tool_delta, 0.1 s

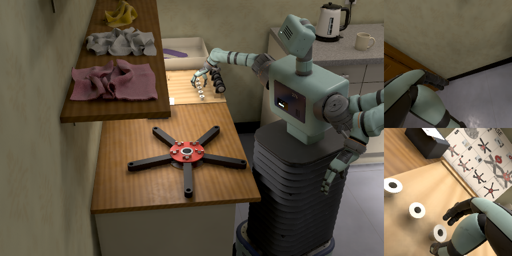R 43 1078 2161, 0 100 0, -99 0 -10, 42, tips 13 12 104, 20 67 105, 6 67 105. L 428 811 967, 0 100 0, 75 0 66, 81, tips 13 10 103, 18 -89 104, 3 -90 105. Base. Camera 1123, 0 54 84, 100 0 0

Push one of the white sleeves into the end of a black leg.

R500500509501499500501t500500500i500500500m500500500 L500500500500500500500t500500500i500500500m500500500 B500500500
